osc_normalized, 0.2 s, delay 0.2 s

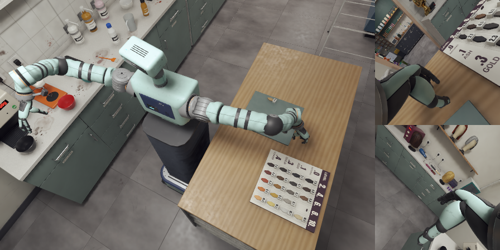R 441 -343 1429, 0 0 -100, 100 0 0, 81, tips 13 -10 103, 18 89 104, 3 90 105. L -220 701 952, 1 -5 -100, -6 -100 5, 24, tips 13 -14 105, 13 -65 106, 5 -36 62. Base. Camera 529 557 2213, -39 -33 -86, -48 87 -12

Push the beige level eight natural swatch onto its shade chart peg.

[-0.003, -0.001, 0.001, 0.000, 0.000, 0.000, -1.00, 0.000, 0.000, 0.000, 0.000, 0.000, 0.000, 0.000, 0.000, 0.000, -0.256, -0.215, -0.001, 0.002, 0.000, -0.025, 0.41, 0.000, 0.000, 0.000, 0.000, 0.000, 0.000, 0.000, 0.000, 0.000, 0.000, 0.000, 0.000]
